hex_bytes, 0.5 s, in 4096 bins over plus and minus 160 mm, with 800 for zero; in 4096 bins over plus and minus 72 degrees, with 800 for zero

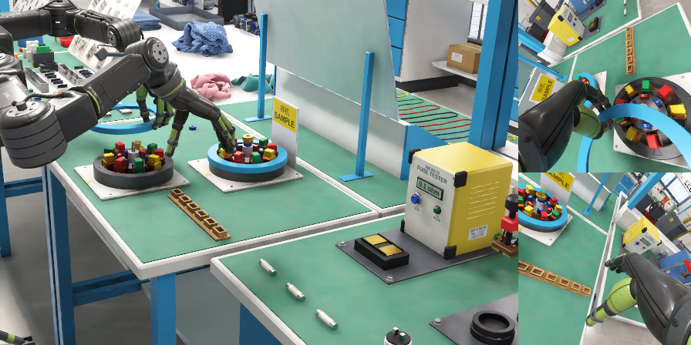R -103 542 1442, 0 100 1, 93 0 36, 96, tips 15 -12 123, 21 106 124, 4 106 125, -13 107 122, -28 104 102. L -239 604 1779, -4 100 3, -85 -5 53, 16, tips 15 -30 124, 24 -61 125, 6 -61 124, -10 -42 56, -22 -42 51. Base. Camera 733, 1 38 93, 100 -3 0

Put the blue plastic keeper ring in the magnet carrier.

7FC7FF8018008008000008008008008008008008008008008008008008008008009824B89C87DE81E5EDFB8800800800800800800800800800800800800800800800800800800
